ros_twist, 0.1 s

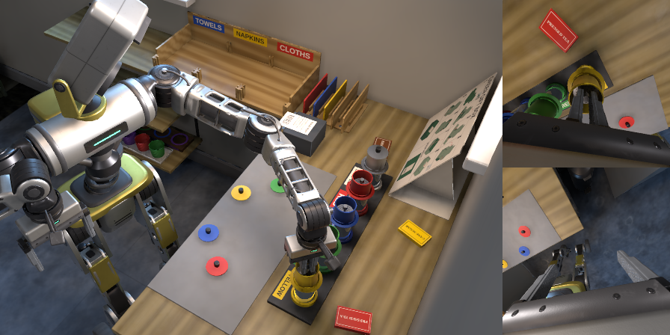R 287 -227 349, 0 0 -100, 0 -100 0, 110. L 599 199 148, 0 0 -100, -47 -88 0, 11. Base. Camera 994 -350 1209, -50 47 -73, 69 72 -2

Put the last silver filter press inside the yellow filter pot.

right_twist: {linear: {x: 0.000, y: 0.000, z: 0.000}, angular: {x: 0.00, y: 0.00, z: 0.00}}
right_gripper: {position: 0.110}
left_twist: {linear: {x: 0.000, y: -0.005, z: -0.016}, angular: {x: 0.00, y: 0.00, z: 0.00}}
left_gripper: {position: 0.008}
cmd_vel: {linear: {x: 0.000, y: 0.000}, angular: {z: 0.00}}
